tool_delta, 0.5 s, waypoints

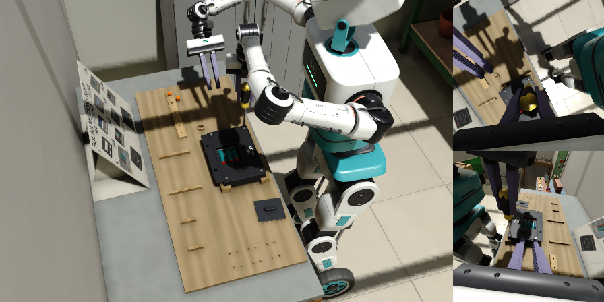R -39 1264 1363, 21 64 -74, -96 0 -28, 20. L 68 1242 1285, 0 100 0, 100 0 -5, 33. Base. Camera 2312, 0 76 65, 100 0 0

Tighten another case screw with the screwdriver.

R500500500 L499500499499500371467 B500500500
